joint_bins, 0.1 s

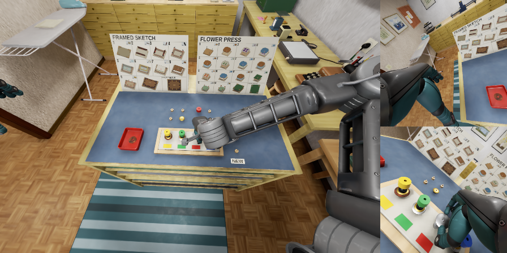R joints 117 48 -124 132 -124 74 -74, 461 -169 927, 0 0 -100, 97 -26 0, 19, tips 17 23 107, 17 70 108, 6 45 64, -10 42 57. L joints 99 53 -61 99 75 -98 40, 560 272 1213, 0 0 -100, -100 0 0, 96, tips 15 12 123, 21 -106 124, 4 -106 125, -13 -107 122. Torso joints 522. Base. Head -24 58. Camera 223 -28 1432, 49 -22 -85, -41 -91 0

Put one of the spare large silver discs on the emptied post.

125 127 127 128 124 127 130 11 128 128 128 128 128 128 128 128 128 128 128 128 128 128 128 128 128 128 128 255 128 128 128 128 128 128 128 128 128 128 128 128 128 128 128 128 128 128
